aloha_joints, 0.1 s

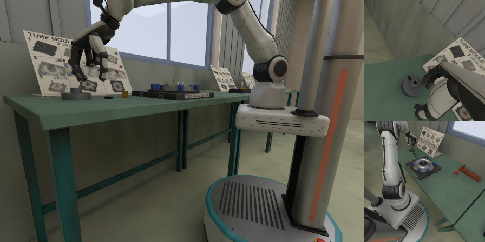R joints -36 35 69 -37 53 24, 706 418 908, -2 -2 -100, 99 15 -2, 63, tips 22 24 177, 33 109 178, 9 108 178, -14 57 94, -30 56 84. Torso joints 378. Base. Camera 161 920 888, 33 -92 -21, -94 -34 3
[-0.629, 0.614, 1.202, -0.643, 0.928, 0.426, 0.47, 0.022, 0.024, 0.177, 0.033, 0.109, 0.178, 0.009, 0.108, 0.178, -0.014, 0.057, 0.094, -0.030, 0.056, 0.084, 0.378, 0.000, 0.000, 0.000]

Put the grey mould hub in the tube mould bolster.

[-0.630, 0.696, 1.100, -0.590, 0.901, 0.368, 0.42, 0.022, 0.026, 0.177, 0.033, 0.105, 0.178, 0.009, 0.105, 0.178, -0.014, 0.057, 0.094, -0.030, 0.056, 0.084, 0.378, 0.000, 0.000, 0.000]
